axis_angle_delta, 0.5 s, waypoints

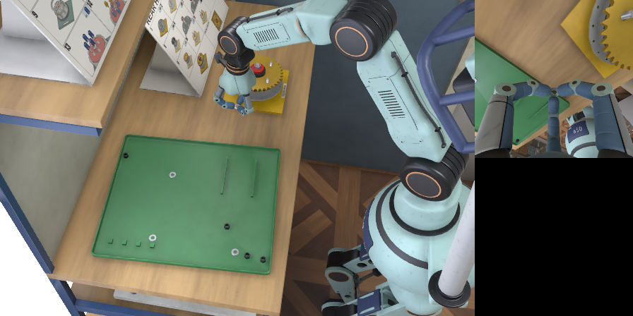R 455 -211 103, 0 0 -100, -97 -25 0, 13, tips 0 -14 132, 13 7 132, -12 7 132. Base. Camera 290 795 1255, 9 -59 -81, -98 -17 1

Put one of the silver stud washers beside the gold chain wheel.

position: -5.4 -11.5 0.0; rotation: -0.82 0.57 0.01 0.4; gripper: 0.0; thumb: 0.0 0.2 -0.1; index: -0.5 -0.3 -0.3; middle: 0.5 -0.3 -0.3
base: 0.0 0.0 0.0
